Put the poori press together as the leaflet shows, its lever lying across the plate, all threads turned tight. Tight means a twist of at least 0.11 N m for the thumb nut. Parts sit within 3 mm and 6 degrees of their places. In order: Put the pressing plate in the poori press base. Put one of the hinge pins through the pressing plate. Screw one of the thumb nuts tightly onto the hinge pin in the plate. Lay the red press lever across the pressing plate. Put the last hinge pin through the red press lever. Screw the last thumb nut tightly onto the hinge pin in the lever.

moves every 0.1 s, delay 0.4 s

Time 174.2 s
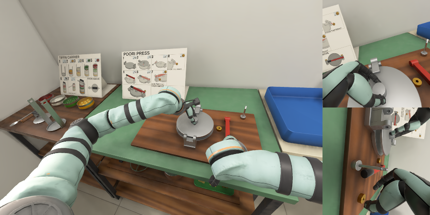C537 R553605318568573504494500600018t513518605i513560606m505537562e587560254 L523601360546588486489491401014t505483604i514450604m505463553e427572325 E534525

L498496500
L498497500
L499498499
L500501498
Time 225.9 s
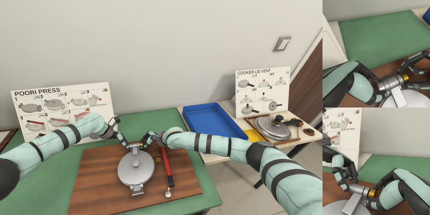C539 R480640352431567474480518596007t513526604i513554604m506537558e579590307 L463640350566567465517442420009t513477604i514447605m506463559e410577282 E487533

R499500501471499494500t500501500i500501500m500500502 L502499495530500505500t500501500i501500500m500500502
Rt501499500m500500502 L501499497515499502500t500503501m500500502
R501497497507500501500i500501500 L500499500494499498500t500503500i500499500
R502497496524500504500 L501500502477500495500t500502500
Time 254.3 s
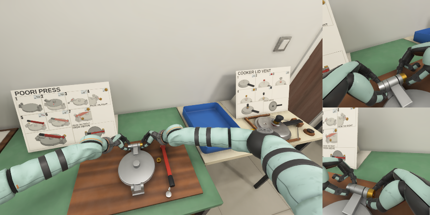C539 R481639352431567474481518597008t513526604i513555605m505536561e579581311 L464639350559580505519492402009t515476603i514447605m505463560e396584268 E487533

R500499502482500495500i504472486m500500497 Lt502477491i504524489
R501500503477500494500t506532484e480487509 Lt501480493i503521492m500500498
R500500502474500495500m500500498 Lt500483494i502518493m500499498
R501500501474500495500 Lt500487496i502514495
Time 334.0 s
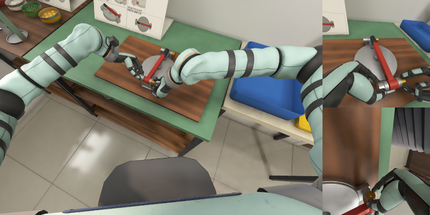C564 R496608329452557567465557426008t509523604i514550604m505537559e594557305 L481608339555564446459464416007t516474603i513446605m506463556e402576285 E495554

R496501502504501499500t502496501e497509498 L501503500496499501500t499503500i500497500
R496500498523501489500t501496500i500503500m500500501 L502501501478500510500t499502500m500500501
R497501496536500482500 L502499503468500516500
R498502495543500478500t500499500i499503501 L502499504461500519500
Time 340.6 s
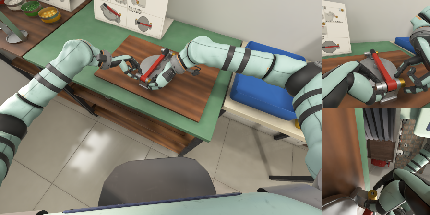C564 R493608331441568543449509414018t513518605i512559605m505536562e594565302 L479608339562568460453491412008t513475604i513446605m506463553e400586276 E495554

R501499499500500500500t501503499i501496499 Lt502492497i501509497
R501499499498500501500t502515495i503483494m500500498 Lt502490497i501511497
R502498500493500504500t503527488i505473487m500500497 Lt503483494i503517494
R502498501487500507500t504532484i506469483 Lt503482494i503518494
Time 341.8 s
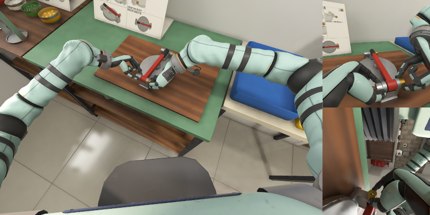C564 R493608331436569535449496414005t508528603i514553605m506537557e593566302 L479608339562568460453491412008t513475604i513447605m506463553e399586276 E495554

Rt507525489i505474487m500500498 Lt503489497i502511497
Rt503511496i502488496m500500499
R499502498501499499500t500499500i500501500m500500501
R499502498502499498500t500499500i500501500
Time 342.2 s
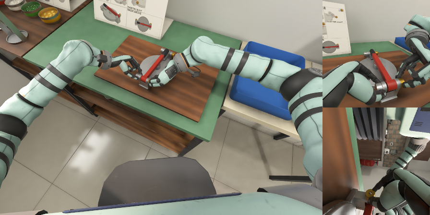C564 R493607332431567527450482415003t510529603i513552605m506537555e593571301 L479608339562568461453491412008t513475604i513446605m506463553e399586276 E495554

R499501498503500498500t500499500i500501500
R499500498507500496500t501499500i500501500
R499500497512500493500t501498500i500502500
R499500496520500488500
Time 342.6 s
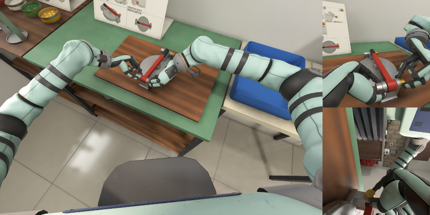C564 R493607331431567527450482415005t510527603i513553605m506537554e593571301 L479608339562568461453491412008t514475604i513446605m506463553e399586276 E495554

R498499495528500483500
R499499495532500481500i500499500
R499499495532499481500t503498501i500499500m500500507
R499499496527500484500i500496500
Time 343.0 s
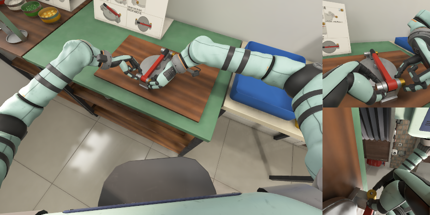C564 R493608331437568537449500414010t510524603i513556605m506537555e594568301 L479608339562568460453491412008t514475604i513447605m506463553e400586276 E495554

R499499498519501489500
R500498499510500494500i500496500
R501498499503500498500t500505499
R501499499499500500500t501518495i503484494m500500499
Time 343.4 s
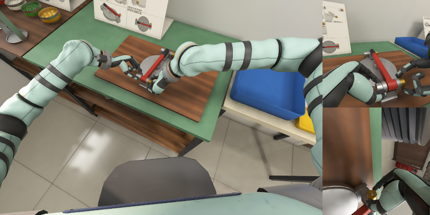C564 R493608330454559567457551426012t512521604i513556605m506536559e591553306 L479608339562568460453491412008t514475604i513446605m506463553e400586276 E495554

R501499500498500501500t503529489i505473487m500500497
R501498500493500504500t504531485i506470483 Lt502490497i501510497
R502499501487500507500t504531486i506470484m500500497
R504499502477500513500m500500497 L502499499
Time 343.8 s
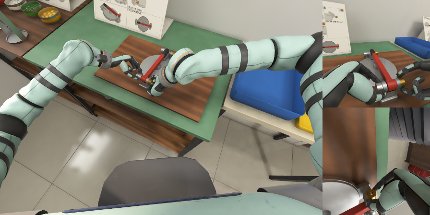C564 R492608330459553574461563433010t513523604i513554606m506537562e588551308 L479608339562568460453491412008t514475604i513446605m506463553e400586276 E495554

R504499503468500518500e514522490
R503499505470501518500t508531485m500500497e510534489
R501500504477500515500e504532491
R500500502487500510500
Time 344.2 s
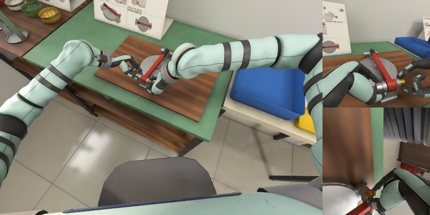C564 R492608330454560565456549424006t511526604i513551604m506537558e589551308 L479608339562568461453491412008t514475604i513446605m506463553e400586276 E495554

R501502501495500504500t509525488m500500498
hold
Ri505475486m500501498
Rt507522490i504478489
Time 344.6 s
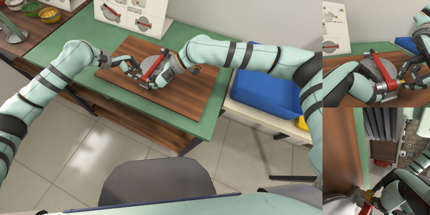C564 R493607331439568540449505414000t508531602i513549604m506537555e594560304 L479608339562568461453491412008t514475604i513446605m506463553e400586276 E495554

R501504500501500499500t503509497i502490496m499500500
Rt500499500i499500500m500499501
R501504501501499498500i500501500
R501503500502499498500t501498500i500501500
R500502499508500496500t502498500i500500499
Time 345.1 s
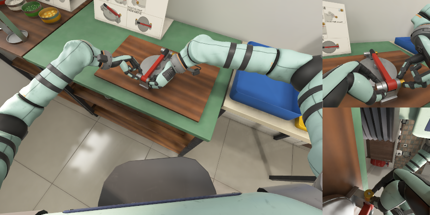C564 R493607331437568539449502414000t508531602i514548604m506538553e594562303 L480608339562568461453491412008t514475604i513446605m506463553e400586276 E495554

R499502499515500491500t502496500i500501499
R499503498523500486500t503496501
R499502496530500482500t507498502i500501500m499500507
R499500495528500483500t508513498i502489497
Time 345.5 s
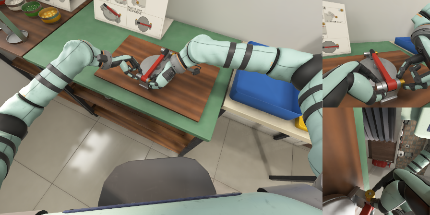C564 R493607331439568540450506414003t506529602i513553605m506537554e594562303 L479608339562568461453491412008t514475604i513446605m506463553e400586276 E495554

R499499497522500488500t508526491i504477491m500500503 Lt502489497i502511497
R500499498512500493500t507532486i505472487m500500498
hold
R502500500500501500500m500500497
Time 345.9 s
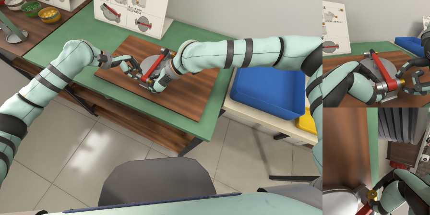C564 R493609331452562562455543422009t507524603i513555604m506537555e591550307 L480608339562568460453491412008t514475604i513446605m506463553e400586276 E495554

R502500500498500501500
R502500501495500503500i505473486m500500497
R502500501491500505500
R503500501483500509500
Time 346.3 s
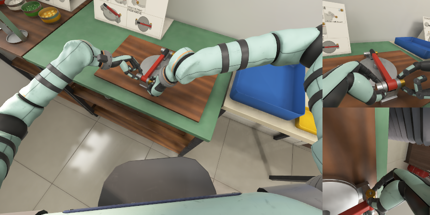C564 R492608330458553574461563433005t511526603i514552604m505536557e587547309 L480608339562568461453491412008t514475604i513446605m506463553e400586276 E495554

R503499502476500513500m500501499e512512494
R502499503478500513500
R502500503483500510500
R501500502490500506500 Lt501490498i501510497
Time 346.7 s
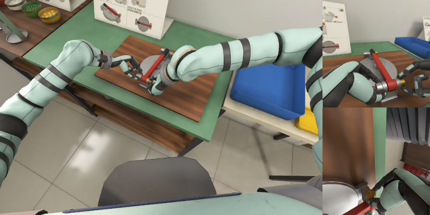C564 R493608330456556570458556428005t509527603i513551604m505537554e588547309 L480608339562568461453491412008t514475604i513446605m506463553e400586276 E495554

R500500501496500503500
hold
Lt501491497i501509497
Rt511523490i504476488m500500499 Lt501492498i501508498
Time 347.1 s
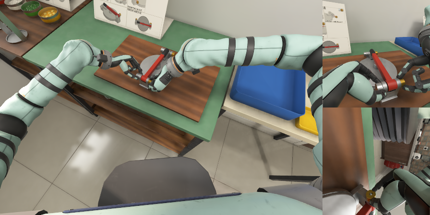C564 R493608331445567551451524416003t506529602i513551604m505537553e593552306 L479608339562568461453491412008t514475604i513446605m506463553e400586276 E495554

R500500500500500500500t505510497i502489496 Lt501493498i501507498
R500500500501500499500t500499500i500501500m500500501 Lt501490497i501509497
R500500500502499499500t500499500m500500501
R500500500502499499500t500498500i499501500 Lt502489497i502511497
R500500499507500496500t501498500i500501500 Lt502486496i502513496
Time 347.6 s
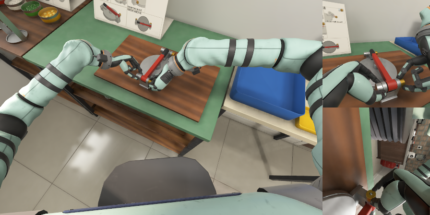C564 R493608331444567549451520415002t505530602i514552604m505537553e593554305 L480608339562568461453491412008t513475604i513446605m506463553e400586276 E495554

R499500498514500492500t507499502i499500500m500499507 Lt502485495i502514495
R499500497518500489500t510512498i502488496 Li502513496
R499500497518500489500t509523493i503477491m500500503 Lt502486496
R500499498512500493500t508527489i504475489m500500498
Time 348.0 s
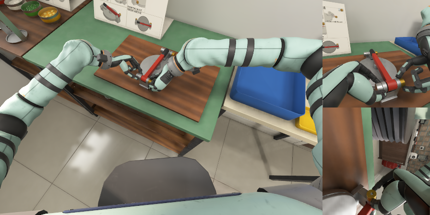C564 R493608331445566550451523416006t504527602i514554605m505537554e593553306 L480608339562568460453491412008t513475604i513446605m506463553e400586276 E495554

R501499499504500498500t507529486i504474487
Rt506530485i505473486m500500497 Lt501488497i502512496
R502500500498500501500 Lt501489497i502511497
R502500500494500503500t506529486m500500497 Lt501490497
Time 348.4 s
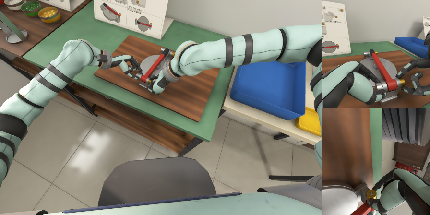C564 R493608331454559566457550425006t508526603i514553604m505536559e589545308 L480608339562568460453491412008t514475604i513446605m506463553e400586276 E495554

R502500500491500505500 Li501510497
R502500501484500509500 Lt501491497i501509497
R502500502477500513500m500501499
R502499503478500513500 Lt501490497
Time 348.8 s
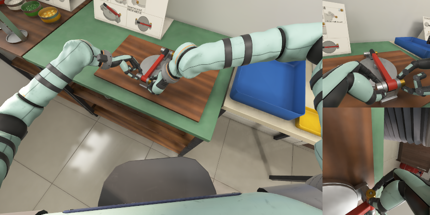C564 R493608331454558567457552426004t508528603i514552604m505537556e588544309 L480608339562568460453491412008t514475604i513446605m506463553e400586276 E495554

R502499502482500511500 Lt501487496i502512496
R501500501489500507500 Lt501485495i502514495
hold
Rt513525488 Lt502484495i503515495
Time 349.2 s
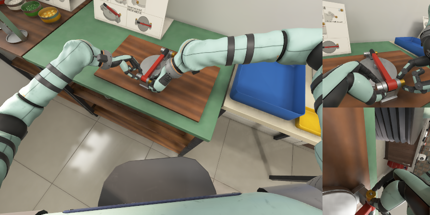C564 R493608331446566553452528417002t505529602i514551604m506537554e592549307 L480608339562568461453491412008t514475604i513446605m506463553e400586276 E495554

hold
Rt511522491i503476489 Lt502484495
R500500500500499500500t505509497i501489496 Lt502483495
R500499500501499499500t500499500i499500500
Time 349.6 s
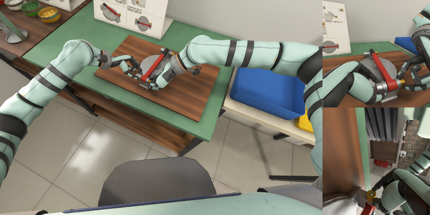C564 R493608331440568542450508414001t503531601i514552604m506537553e594557304 L480608339562568460453491412008t514475604i513447605m506463553e399586276 E495554

R500499500502499499500i500501500
R500499499503500499500t500498500i500501500 Lt501485495
R499499498510500494500i500501499 Lt501486496i501514496
R498500497519500488500t509498502i499500500m500499507 Lt501487496i501513496
R499500497524500486500t511503502i500495499m500499508 Li501512496
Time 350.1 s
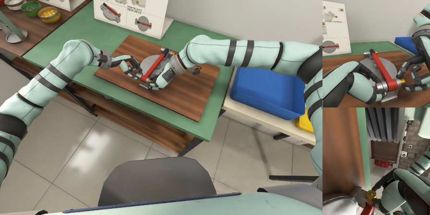C564 R493608331440568542450510414003t502530601i514554605m506537553e594556305 L479608339562568460453491412008t514475604i514447605m506463553e400586276 E495554

R499500496524500486500m500500506 Lt501489497i501509497
R499500497516500491500i500495499 Lt501491498i501508498
Rt504508498i500495499m500500499e494494502 Lt501492498i501508498
R502499500t503510498 Li501508498
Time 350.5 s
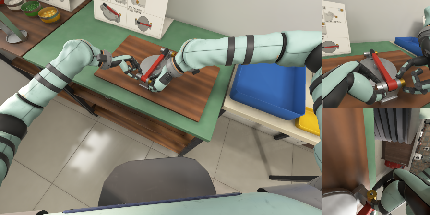C564 R493608331448564556453533418007t505527602i514555605m506536557e592549307 L479608339562568460453491412008t514475604i513447605m506463553e399586276 E495554

R502499500498500501500t503512497i501493498m500500498 Lt501493498i501507498
R501500500495500503500t503512497i502491498 Li501506498
R501499501491500505500t503513496i502490497 Lt501494498
R502499501483500509500t503514496i501489497m500500499 Lt501492498i501508498
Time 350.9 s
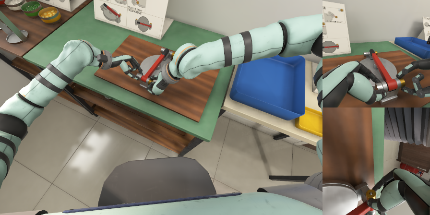C564 R493608331454558568458553427007t509526604i513553605m506537560e587540309 L480608339562568460453491412008t514475604i513446605m506463553e400586276 E495554

R502499502477500513500t504515495i501488496 Lt501488497i502512497
R502499502478500513500t505515495i501487495m500500499 Lt501484495i502516495
R502499502483500511500t507516495i502486495 Li502515495
R501499501490500507500 Lt501486496i502512496
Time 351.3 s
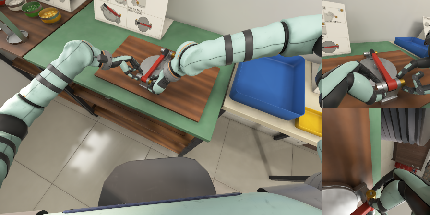C564 R493608331451562561455542421005t507527604i514553605m506537558e588540309 L480608339562568460453491412009t514475604i513446605m506463553e400586276 E495554

R500499500496500503500t509516495i503484494m500500499 Lt501488497i502510497
Rt509516495i503482493 Lt501489497i502509497
Rt509517494m500500499 Lt501490497
R500500500t508515495i502484493 Lt501491498i501508498
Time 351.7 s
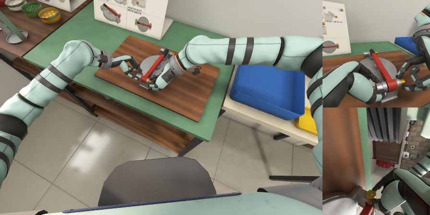C564 R493608331440568543450510414003t504529602i513553605m506537557e593552306 L479608339562568460453491412008t514475604i513447605m506463553e400586276 E495554

Rt503506499i500493498 Lt501490497
R500500499501500500500t500499500i500501500 Lt501489496i501510497
R500499499502500499500t500498500i500501500m500500501 Lt501489497
R500499500502500499500t501498500i500502500 Lt501490497
R499499499506500496500t501498500i500502500 Lt501488497i502511497
R499499498513500492500 Lt501487496
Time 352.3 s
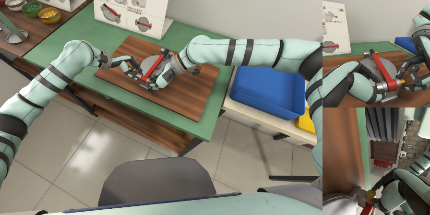C564 R493608331439568542450509414003t504530602i514553605m506537556e593554305 L479608339562568460453491412008t514475604i513446605m506463553e400586276 E495554

R499500497520500488500t501498500
R499500496525500485500i500499500e476456511
R499499496524499486500t510497502i499496500m500500505e479472508 Lt501488497
R499499496520499489500
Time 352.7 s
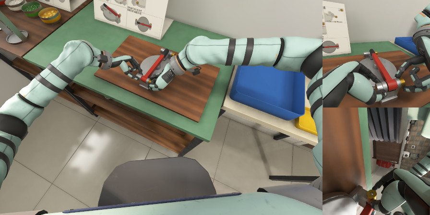C564 R493608331442567546451515414007t503527602i514556605m506537557e593552306 L480608339562568460453491412008t514475604i513447605m506463553e400586276 E495554

R500498498514500492500t507498502i499496500
R500498499506501497500t502506499i501494498 Lt500490497i500510497
Rt502517495i502484494m500500498 Lt500491497i500509497
R501499500499500501500t502519494i503481493 Lt500492498i500508498
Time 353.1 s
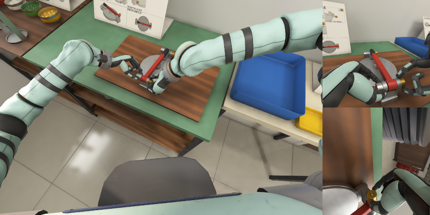C564 R493608330454559567458552425009t505524603i514555605m506537558e586536309 L480608339562568460453491412008t514475604i514446605m506463553e400586276 E495554

R501499500496500502500t502518494i503481493m500500497 Li501507498
R502499500492500504500t503521493i504478491m500500497 Lt501491498
R502499501486500508500t504524491i505476489
R502499502478501512500t505527489i505474487m500500497e515516495
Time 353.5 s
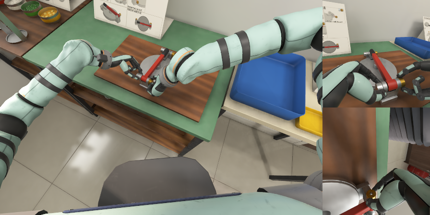C564 R493608330458553574461563433008t512525604i513553605m506537562e583537310 L480608339562568460453491412008t514475604i513446605m506463553e400586276 E495554

R502498503477501513500t507530486i506472485
R502499503481500512500t508531485i506471484m500500497
R501500502488499508500t509529486 Lt500493498
R500500501494500504500m500500498
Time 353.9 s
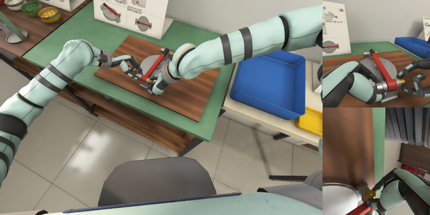C564 R493608330454559566458551425006t510525604i513551605m506537558e585535310 L480608339562568461453491412008t514475604i513446605m506463553e400586276 E495554

hold
Lt500491498i501508498
Rt512527487i506470483m500501499 Lt501490497i502509497
R500501500500499500500t506514495i502484493
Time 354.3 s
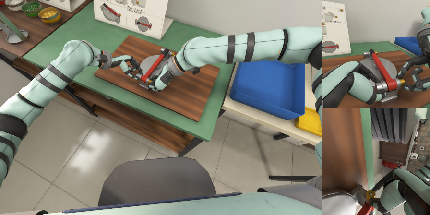C564 R493608331444567549452522415003t507529602i513552605m506537555e591547307 L479608339562568461453491412008t514475604i513446605m506463553e399586276 E495554

R500501500501499499500t500499500i500500501m500500501
R500501500502500499500i500501500m500499501 Lt501488496i502512497
Rt501499500i501501500 Lt501484494i502515495
R499501499507500496500t501499500i501501499 Lt501483494i502516495
R499501498517500490500t501498500i500502499
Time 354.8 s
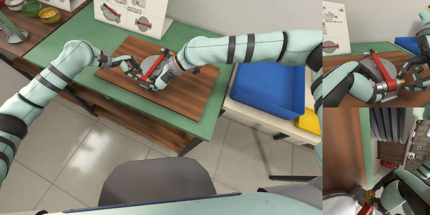C564 R493608331443567548451520415003t507529602i513552605m506538553e592548307 L480608339562568461453491412008t514475604i513446605m506463553e400586276 E495554

R499501497523500486500t508509499i501488496m499500507 Lt501484495i502515495
R499501496525500485500t508521494i503475491m499500505 Lt501485495i502514495
R499499497520500489500t509531486i506468484m500500501 Lt501487496i502512496
Rt507532485i505470485 Lt500489497i501511497
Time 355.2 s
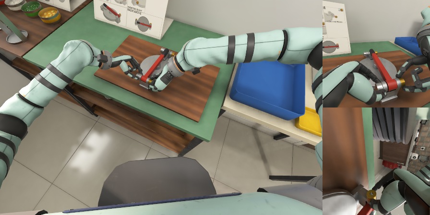C564 R493608331446565552452527416007t506526602i514555605m506537554e591545307 L479608339562568460453491412008t514475604i513447605m506463553e399586276 E495554

Rm500500497 Lt500490497i501511497
R501499501499500500500t505531485m500500497 Li501510497
R501499501496500502500 Lt500491497
R502500501492500504500 Li501509498
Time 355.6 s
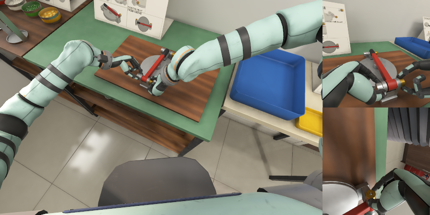C564 R493608330457554572461561431006t510526603i514551605m505537559e582533311 L480608339562568461453491412008t514474604i513446605m506463553e400586276 E495554

R502500501487500507500t505530485m500501498
R502499503482501510500e512510497 Lt501489497i502510497
R502499504480501512500
R502499503482500511500 Lt500491498i501509497
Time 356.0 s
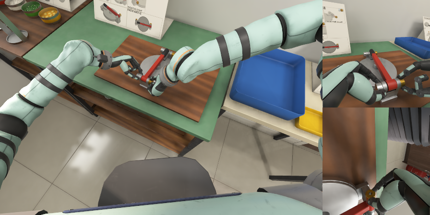C564 R493608330456554572461560430005t509527603i513551605m505537555e582533311 L480608339562568461453491412008t514475604i513446605m506463553e400586276 E495554

R501499502485500509500
R500499502491500506500 Lt500488497i501511497
Rt510526488i505471483 Lt501486496i502512497
hold
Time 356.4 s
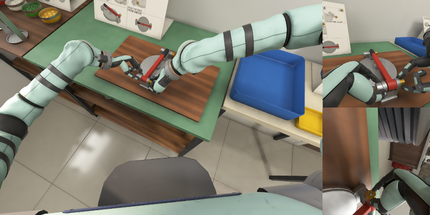C564 R493608331449564557454536419003t506528602i514551605m505538553e587537309 L480608339562568461453491412008t514475604i513446605m506463553e400586276 E495554

Lt501488497i502511497
Rt508519493i503477489 Lt500492497i501508497
R500500501501500500500t503507498i501492497 Lt500493498i501507498
R500500501502500499500t500499500i500501500 Lt500495499i501505499
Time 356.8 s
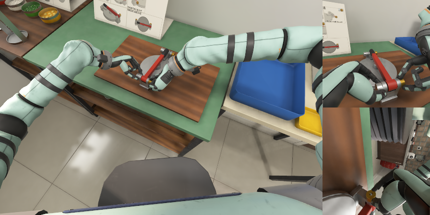C564 R493608331443567548451520415001t504531601i514551605m505538553e591546307 L479608339562568461453491412008t514475604i513446605m506463553e400586276 E495554

Rt500499500 Lt500492498i501508498
R500499500502500499500t501498500i500501500 Lt501487496i502512496
R500499499505500497500t501498500i500501500 Lt500488496
R499499499508500496500t510500502i499495498m500499509 Lt500487496
